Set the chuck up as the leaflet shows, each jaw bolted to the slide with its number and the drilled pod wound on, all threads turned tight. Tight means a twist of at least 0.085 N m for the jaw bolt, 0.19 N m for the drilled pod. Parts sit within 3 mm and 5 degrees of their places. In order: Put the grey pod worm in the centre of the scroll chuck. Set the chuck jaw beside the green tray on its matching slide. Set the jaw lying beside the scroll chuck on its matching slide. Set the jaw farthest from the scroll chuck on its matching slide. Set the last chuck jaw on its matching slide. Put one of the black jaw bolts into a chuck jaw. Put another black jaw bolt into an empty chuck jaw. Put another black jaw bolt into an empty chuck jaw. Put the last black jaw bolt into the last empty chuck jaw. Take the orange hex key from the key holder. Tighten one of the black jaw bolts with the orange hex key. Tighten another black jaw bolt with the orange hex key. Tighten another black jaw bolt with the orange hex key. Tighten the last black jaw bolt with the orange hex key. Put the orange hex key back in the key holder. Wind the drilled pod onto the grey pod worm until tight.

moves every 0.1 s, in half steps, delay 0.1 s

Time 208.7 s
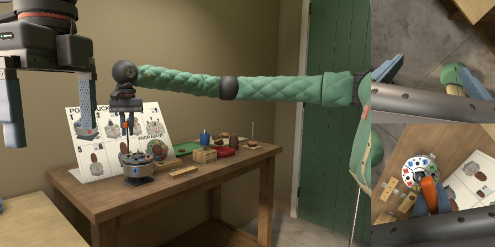C509 R445542473500600500403500474015e548502546 L455514334500600500530500595110e563439267

R502498500500386500500
R502496502500386500500
R502496502500386500500
R502496500500386502500
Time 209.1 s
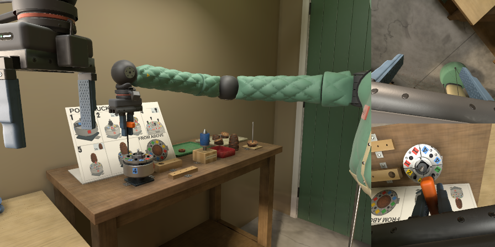C509 R445542473500600500443500418015e548502546 L455515334500600500530500595110e562439267

R504496500500384502500
R504496502500384500500
R504496502500384500500
R502496500500386500500
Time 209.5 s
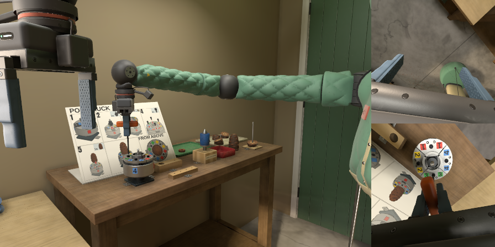C509 R445542473500600500530500405015e548501546 L455514334500600500530500595110e563439267

R502496500500384500500
R504496500500386500500
R504496500500386500500
R504496502500384500500
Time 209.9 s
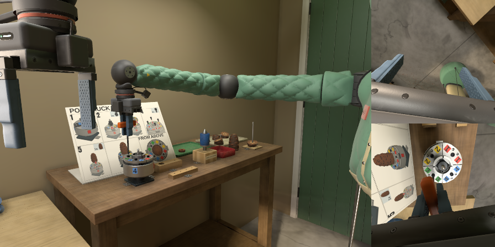C509 R445542473500600500585500448015e548500546 L455515334500600500530500595110e563439267

R504496502500384500500
R504498502500384500500
R504496500500388500500
R504496500500386500500
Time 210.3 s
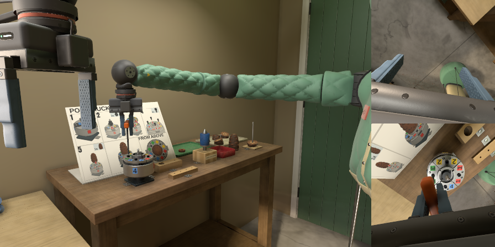C509 R445542473500600500597500526015e548500546 L455514334500600500530500595110e563439267

R504496502500384500500
R504496502500384500500
R504496502500386500500
R504496502500384500500
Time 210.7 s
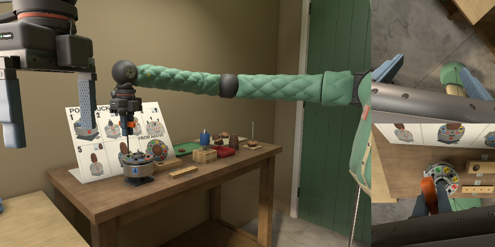C509 R445542473500600500547500588015e549500546 L455515334500600500530500595110e563439267

R502496502500386500500
R502496502500384500500
R502500502500406500500
R504508502500464500500
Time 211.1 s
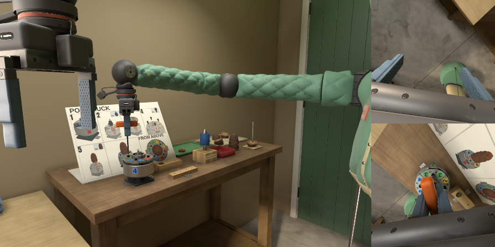C509 R445542473500600500469500595015e549499546 L455514334500600500530500595110e563439267

R504510502500508500500
R504504502500516500500
R502498502
hold
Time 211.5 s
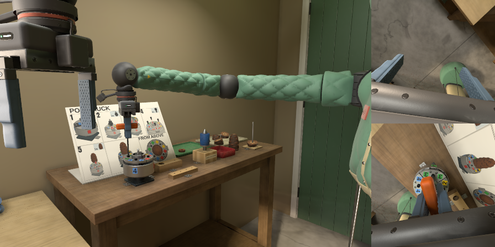C509 R445544473500600500467500594015e549500547 L455515334500600500530500595110e563439267

hold
R504496502500544502500
R504496500500590502500
R502496500500612500500
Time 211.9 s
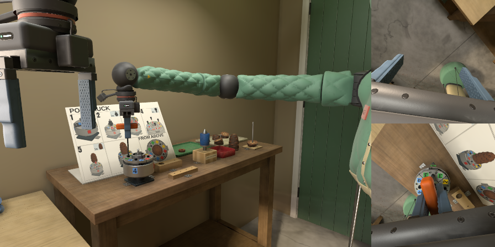C509 R445544473500600500496500600015e549500547 L455515334500600500530500595110e563439267

R502496500500614500500
R502496502500614500500
R502496502500612502500
R502496502500614502500
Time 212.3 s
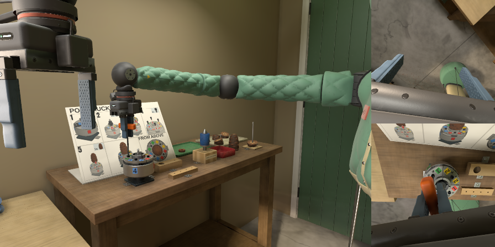C509 R445544472500600500562500578015e548501546 L455515334500600500530500595110e562439267

R502496502500614502500
R502496502500618500500
R502496502500618500500
R502496502500618500500
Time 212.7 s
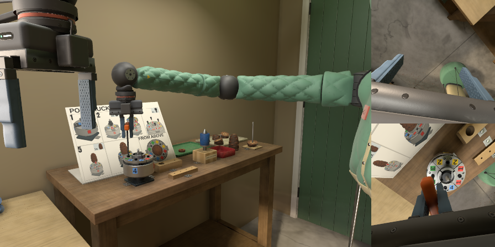C509 R445544472500600500600500508015e548501546 L455514334500600500530500595110e563439267

R502496504500618500500
R502496504502620500500
R502496504502620500500
R502496502502616500500
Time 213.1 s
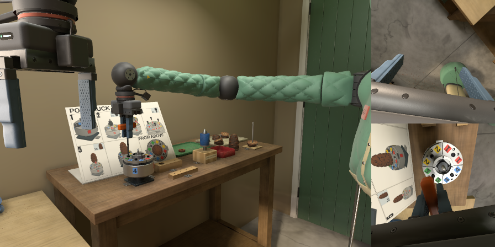C509 R445544473500600500573500432015e548502546 L455514334500600500530500595110e563439267

R504496504500616500500
R504496504500614500500
R504496504500614500500
R504496502502614500500
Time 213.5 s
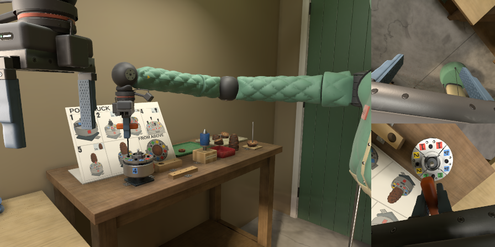C509 R445544473500600499490499401015e549502547 L455515334500600500530500595110e563439267

R504496502502612500500
R504496502500612500500
R504496502500614500500
R504496502500594500500
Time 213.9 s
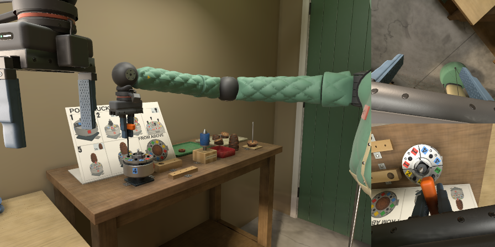C509 R445544473499600500428499431015e549503547 L455515334500600500530500595110e563439267

R502496502502552500500
R502496502500520500500
hold
R504496502500504500500
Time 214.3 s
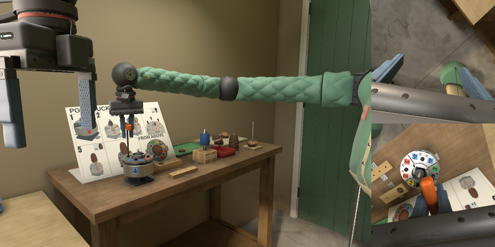C509 R445544473500600500409500458015e548503546 L455515334500600500530500595110e563439267

hold
hold
R504496502500530500500
R504496502500552500500
R504496502500544500500
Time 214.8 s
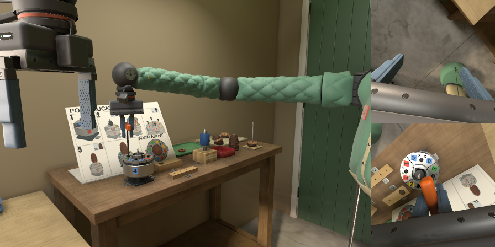C509 R445544473499600500405499470015e548503547 L455515334500600500530500595110e563439267

hold
hold
hold
R504496502500530500500
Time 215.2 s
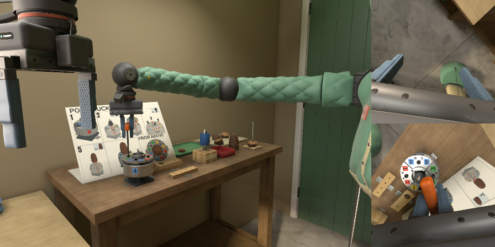C509 R445544473499600500402499481015e549503547 L455515334500600500530500595110e563439267

R504496502500554500500
R504496502500544500500
hold
hold
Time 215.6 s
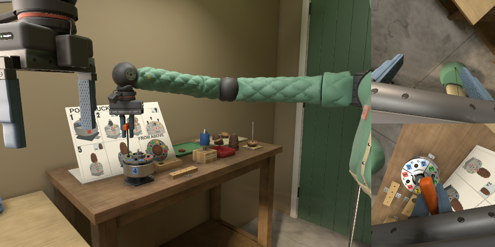C509 R445544473499600500400499505016e549504547 L455515334500600500530500595110e563439267

hold
R502496502500490500500
R502496502500478500500
R504494502500482500500
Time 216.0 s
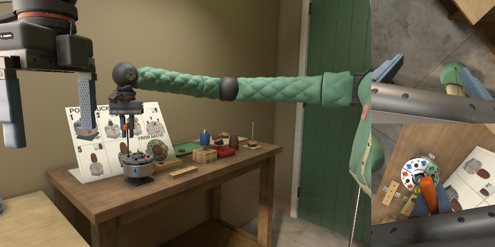C509 R445544473499600500400499499016e549503547 L455514334500600500530500595110e563439267

R504490500
R504482500
R502474500500492500500
R502474502500454500500
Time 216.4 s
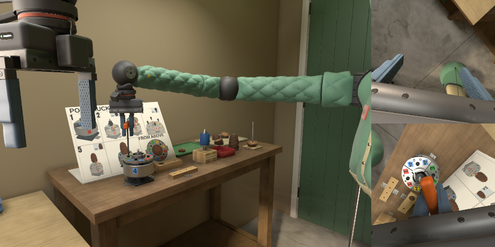C509 R445542473500600500400500494015e548503547 L455515334500600500530500595110e563439267

R502480502500412500500
R504488504500388500500
R506492506500384500500
R508494508500386500500
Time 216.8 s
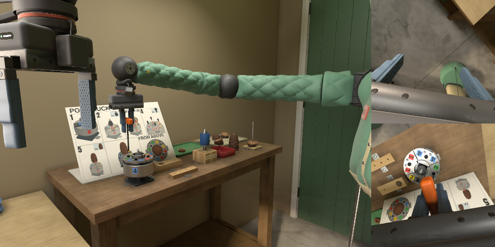C509 R445539473500600500422500437015e548500546 L455515334500600500530500595110e562439267

R510492507500386500500
R513492509500384500500
R515492511500384500500
R515492513500384500500
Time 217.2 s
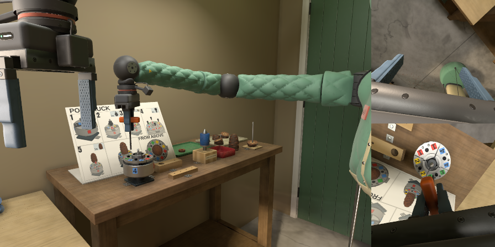C509 R447539475500600500492500400015e549500548 L455514334500600500530500595110e563439267

R517490513498384500500
R517490513498384500500
R517492513500386500500
R517492513500384500500
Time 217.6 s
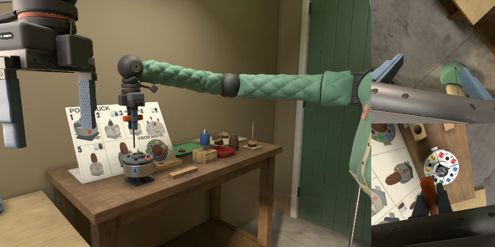C509 R449537477500600500567500426015e551499551 L455514334500600500530500595110e563439267

R519490513500384500500
R519490513500384500500
R517492513500384500500
R513494511500384500500
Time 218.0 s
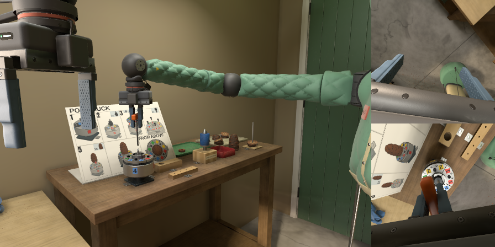C509 R453536480500600500600500508015e554498555 L455514334500600500530500595110e563439267

R511494509500384500500
R510494505500386500500
R508496506500386500500
R506496504500386500500
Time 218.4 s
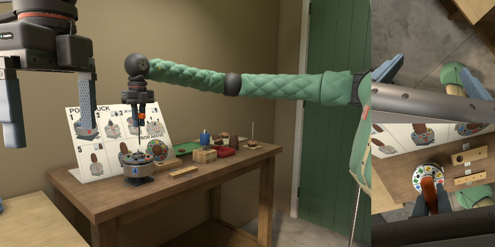C509 R454536481500600500562500579015e555498557 L455515334500600500530500595110e562439267

R504496504500384500500
R504496502500384500500
R502498502500384500500
R502498502500386500500
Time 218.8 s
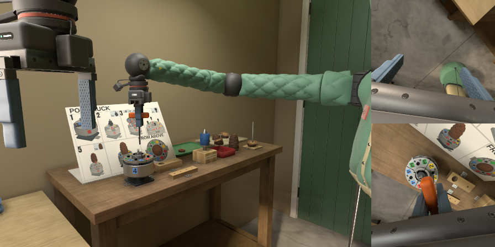C509 R454536481500600500496500600015e555498557 L455515334500600500530500595110e562439267

R502496502500420500500
R504496502500466500500
R504496502500492500500
hold
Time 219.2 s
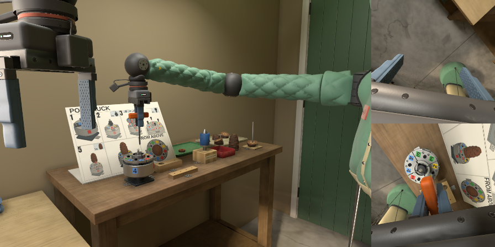C509 R454536481500600500451500587015e555498557 L455515334500600500530500595110e562439267

hold
R504506500
R504516500
R504526502
R504524502
